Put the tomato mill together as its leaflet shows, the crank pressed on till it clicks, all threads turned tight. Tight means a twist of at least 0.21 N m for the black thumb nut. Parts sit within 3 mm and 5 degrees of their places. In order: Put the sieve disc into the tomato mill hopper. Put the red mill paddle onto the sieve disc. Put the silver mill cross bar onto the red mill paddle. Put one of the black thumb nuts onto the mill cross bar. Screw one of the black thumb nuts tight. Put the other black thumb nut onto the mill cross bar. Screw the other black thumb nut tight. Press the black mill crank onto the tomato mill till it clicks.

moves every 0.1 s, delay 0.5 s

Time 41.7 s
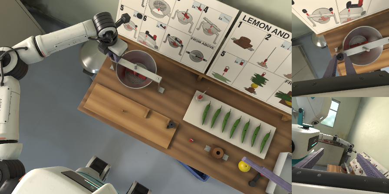C577 R549664234419507559557484581128e576720159 L470752347500600501573500432025e402683314

L500502500500555500500
L501502500500555500500
L501502500500555500500
L501502500500555500500
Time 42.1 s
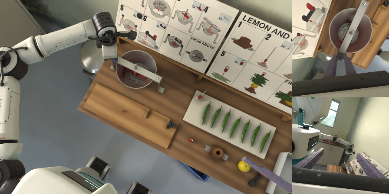C577 R549664234419507559557484581128e576720159 L469752347500600500499500400025e402683314

L500502500500554500500
L500502500500554500500
L500502500500555500500e501498501
L501502500500555500500
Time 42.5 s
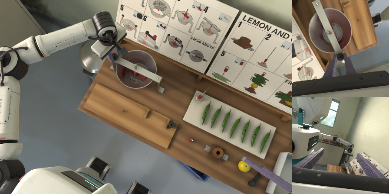C577 R549664234419507559557484581128e576720159 L470752347500600500427500432025e402683314

L501502500500554500500
L500502500500551500500
L500502500500532500500
L500502500500511500500
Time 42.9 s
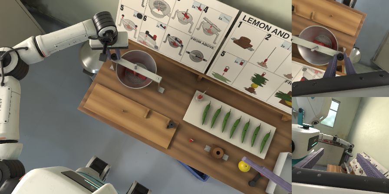C577 R549664234419507559557484581128e576720159 L470752347500600500402500517025e402683314

L500502500500502500500
hold
L500500500
hold
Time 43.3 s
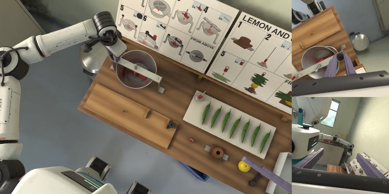C577 R549664234419507559557484581128e576720159 L470752347500600500436500577025e402683314

hold
hold
L500500500500500500510
hold
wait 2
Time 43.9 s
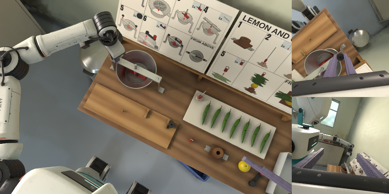C577 R549664234419507559557484581128e576720159 L470752347500600500444500583025e402683314

L500500500500498500500
L500501500500483500500
L500501500500463500500
L501501500500451500500
L500500500500448500500
L500500500500448500500
